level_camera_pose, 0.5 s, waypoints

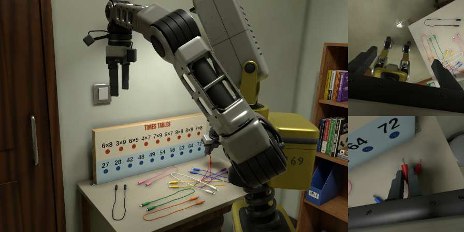R 203 594 1549, -18 88 44, 92 0 38, 10. L -151 145 864, 0 100 0, 9 0 100, 110. Base. Camera 668, 1 25 97, 100 -3 0
R551649637482588544592500538010 L462536466500600500509500600110 B500500500

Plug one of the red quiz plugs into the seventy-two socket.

R548650645473588538581500558000
